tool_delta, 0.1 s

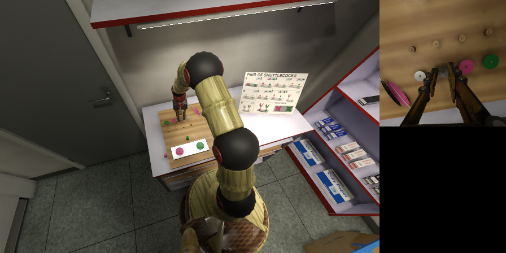R -59 862 601, 0 100 0, -99 0 -12, 24. Camera 902, 0 85 52, 100 0 0

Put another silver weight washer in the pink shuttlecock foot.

R499500498499500500492
